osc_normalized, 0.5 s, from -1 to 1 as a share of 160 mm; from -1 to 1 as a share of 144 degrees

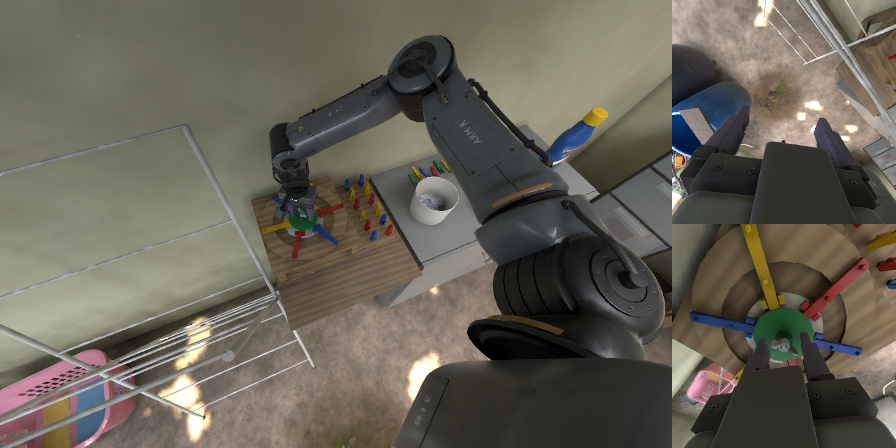R 520 -329 141, 0 0 -100, -93 -37 0, 46. L 320 250 554, 0 0 -100, 0 -100 0, 94. Base. Head -55 62. Camera 197 -53 834, 27 -39 -88, -82 -58 0

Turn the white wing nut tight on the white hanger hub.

[0.001, 0.000, 0.001, 0.000, 0.000, 0.003, 0.73, 0.000, 0.000, 0.000, 0.000, 0.000, 0.000, -1.00, 0.000, 0.000, 0.000, 0.000, 0.000]
